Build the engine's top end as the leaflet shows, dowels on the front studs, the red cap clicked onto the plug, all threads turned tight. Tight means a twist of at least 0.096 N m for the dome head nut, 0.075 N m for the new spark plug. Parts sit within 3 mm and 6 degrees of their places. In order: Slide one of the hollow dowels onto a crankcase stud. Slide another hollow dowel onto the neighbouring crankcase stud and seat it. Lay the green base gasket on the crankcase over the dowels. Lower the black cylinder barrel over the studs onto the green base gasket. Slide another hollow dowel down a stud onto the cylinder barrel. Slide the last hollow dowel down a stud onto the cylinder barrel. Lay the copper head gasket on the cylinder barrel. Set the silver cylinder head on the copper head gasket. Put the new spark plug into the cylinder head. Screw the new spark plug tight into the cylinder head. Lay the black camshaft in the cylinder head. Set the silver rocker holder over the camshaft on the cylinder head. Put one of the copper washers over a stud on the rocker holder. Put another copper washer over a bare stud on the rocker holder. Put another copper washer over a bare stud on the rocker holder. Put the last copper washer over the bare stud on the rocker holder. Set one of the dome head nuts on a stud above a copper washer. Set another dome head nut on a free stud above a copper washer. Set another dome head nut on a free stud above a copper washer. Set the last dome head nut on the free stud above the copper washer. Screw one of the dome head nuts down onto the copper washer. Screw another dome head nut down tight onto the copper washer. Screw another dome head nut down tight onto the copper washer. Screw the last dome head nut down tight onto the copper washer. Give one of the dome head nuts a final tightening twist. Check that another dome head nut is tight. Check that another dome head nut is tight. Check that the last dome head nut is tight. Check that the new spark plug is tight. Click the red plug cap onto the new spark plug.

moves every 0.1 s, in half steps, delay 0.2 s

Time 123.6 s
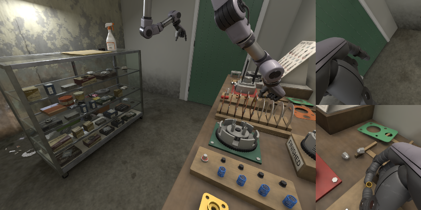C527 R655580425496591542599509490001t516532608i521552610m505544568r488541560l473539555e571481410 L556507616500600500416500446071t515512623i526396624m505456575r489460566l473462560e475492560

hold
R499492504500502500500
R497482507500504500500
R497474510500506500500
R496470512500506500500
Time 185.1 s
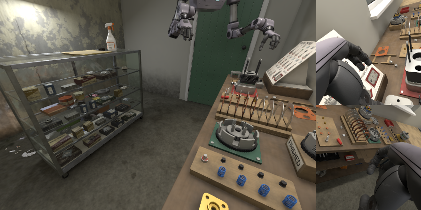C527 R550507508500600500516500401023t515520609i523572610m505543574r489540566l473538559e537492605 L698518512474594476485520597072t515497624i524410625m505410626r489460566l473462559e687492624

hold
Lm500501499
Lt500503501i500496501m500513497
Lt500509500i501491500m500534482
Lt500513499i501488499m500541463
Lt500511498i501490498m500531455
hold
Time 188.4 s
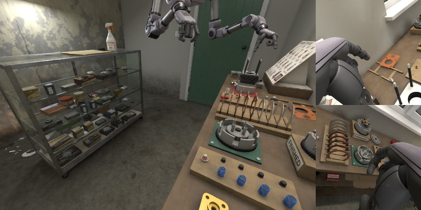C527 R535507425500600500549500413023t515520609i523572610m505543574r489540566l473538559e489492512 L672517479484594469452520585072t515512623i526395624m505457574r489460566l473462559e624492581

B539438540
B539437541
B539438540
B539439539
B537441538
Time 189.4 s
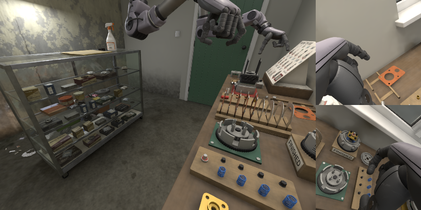C527 R546507351500600500573500432023t515520609i523572610m505543574r489540566l473538559e476492415 L660517445494594465428520566072t515512623i526395624m505457574r489460566l473462559e581492524

B529454530
B527457528
B524460526
B521464523
B519468520
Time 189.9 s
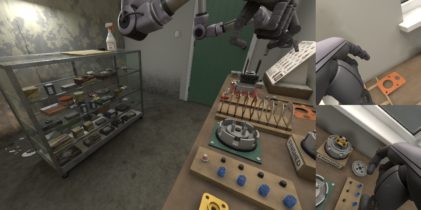C527 R554507327500600500580500440023t515520609i523572610m505543574r489540566l473538559e478492388 L659517432498594465421520559072t515512623i526395624m505457574r489460566l473462559e573492506

B517472517
B514477515
B511481512
B508485509
B506489507
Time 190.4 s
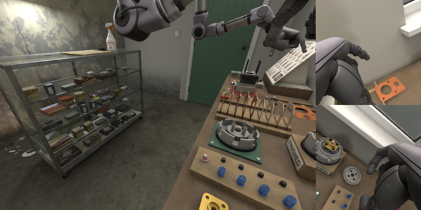C527 R562507311500600500584500446023t515520609i523572610m505543574r489540566l473538559e481492366 L658517423500594465417520553072t515512623i526395624m505457574r489460566l473462559e567492490

B504494504
hold
hold
hold
hold
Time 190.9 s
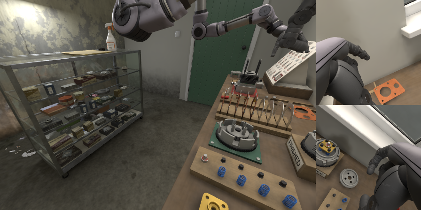C527 R565507306500600500585500448023t515520609i523572610m505543574r489540566l473538559e482492360 L658517421501594465416520551072t515512623i526395624m505457574r489460566l473462559e566492486

hold
L498508501501498502500t500493502i499507502
L494518501499494503500t500489502i499510502
L485536501498490505500t500487501i499512501
L479554503497484508500t500488498i499511498
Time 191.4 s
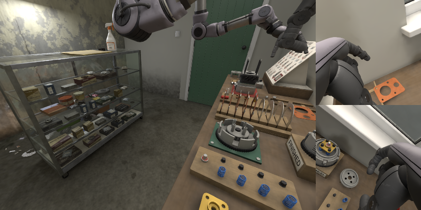C527 R565507306500600500585500448023t515520609i523572610m505543574r489540566l473538559e482492360 L658518421501594465415519550067t515509624i526399625m505457574r489460566l473462559e566492485

L475572503498478510500t500490494i499510494
L469588504497474512500t500490489i499510489
L464600504496470515500t501490486i500509487
L464602504499470516500t500490490i499509490
L464602504499470516500t500490495i499509495
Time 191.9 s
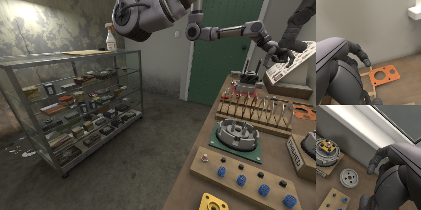C527 R564507306500600500585500448023t515520609i523572610m505543574r489540566l473538559e482492360 L651537422499593462406512532037t515489617i524418617m505457574r489460566l473462559e556494481

L461604503496470515500t500490498i499510498
L462602505496470515500t500494499i499506499
L467592505498472514500i499505500
L475576503499476512500i500504500
L479560502499482507500
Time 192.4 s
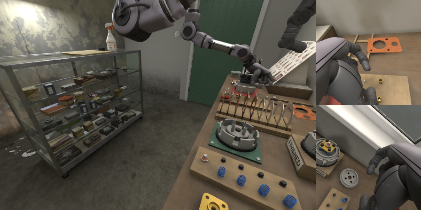C527 R564507306500600500585500448023t515520609i523572610m505543574r489540566l473538559e482492360 L641565423495591459400497505017t515476608i523431609m505457574r489460566l473462559e547494473

L485542501500486504500t500498500i500502500
L492524502500492504500t500497500i500501500
L496510502t500498499i500503499
Lt501490496i499512495m500500498r500500498l500500499
L500500500t500499500i500499500m500500501r500500501l500500501
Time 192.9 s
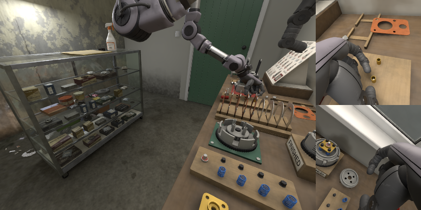C527 R565507306500600500585500448023t515520609i523572610m505543574r489540566l473538559e482492360 L636577423495590457401491491012t515473608i522436609m505457574r489460566l473462559e548494469

Li500496501m500500501r500500501
Lm500500501r500500501l500500501
Li500498501
hold
hold
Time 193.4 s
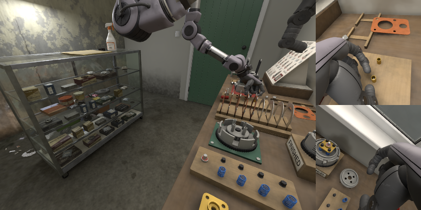C527 R565507306500600500585500448023t515520609i523572610m505543574r489540566l473538559e482492360 L636577423495590458401491492011t515472608i522435609m505457574r489460566l473462560e548494469

L503506496
L506512495
L511516490
L513522489500498500500
L511520490
L505516496
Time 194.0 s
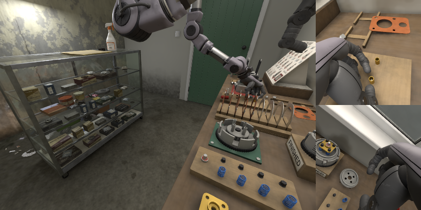C527 R564507306500600500585500448023t515520609i523572610m505543574r489540566l473538559e482492360 L638580422495590457401491491011t515472608i522435610m505457574r489460566l473462560e551494467

L502514499
L500512500
L500506500
hold
hold
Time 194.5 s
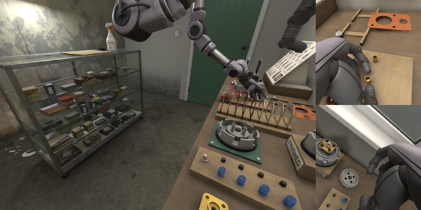C527 R565507306500600500585500448023t515520609i523572610m505543574r489540566l473538559e482492360 L639584421496590457401491491011t515472608i522435610m505457574r489460566l473462560e555494465

Lt500495500i500503500
Lt500494500i499505500
hold
Li499505500
Li499505500
Lt500498500i499505500
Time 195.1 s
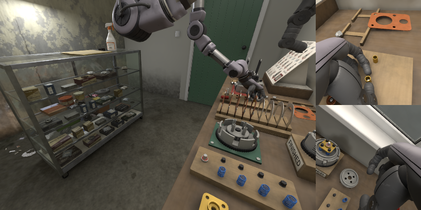C527 R565507306500600500585500448023t515520609i523572610m505543574r489540566l473538559e482492360 L639584421496591458401491491003t515467608i522440610m505457574r489460566l473462560e555494465

Lt500497500i499505500
Lt500501500i500501500
Lt501499499i500502498m500500499r500500499l500500499
Lt501498499m500500497r500500497l500500497
Lt501496498i500503498
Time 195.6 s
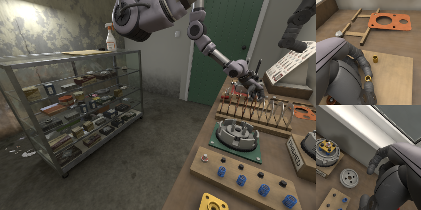C527 R565507306500600500585500448023t515520609i523572610m505543574r489540566l473538559e482492360 L639584421496590458401491491000t515466608i522445610m505457574r489460566l473462560e555494465

L498496501t500497499i500503499m500500497r500500497l500500497
L498490501m500500497r500500497
L500484500m500500497r500499498l500499498
L502482499
L500482500i500502499
